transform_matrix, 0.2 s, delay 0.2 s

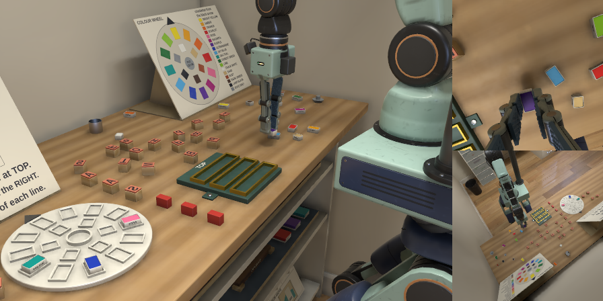R 373 -17 57, 1 0 -100, 6 -100 0, 18. Base. Camera -229 817 435, 61 -69 -40, -75 -66 0
matrix: 0.998 0.056 0.008 0.373 0.056 -0.998 0.005 -0.017 0.009 -0.004 -1.000 0.057; gripper: 0.018
base: 0.000 0.000 0.000

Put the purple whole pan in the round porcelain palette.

matrix: 0.997 0.080 0.005 0.355 0.080 -0.997 0.004 0.077 0.005 -0.004 -1.000 0.074; gripper: 0.012
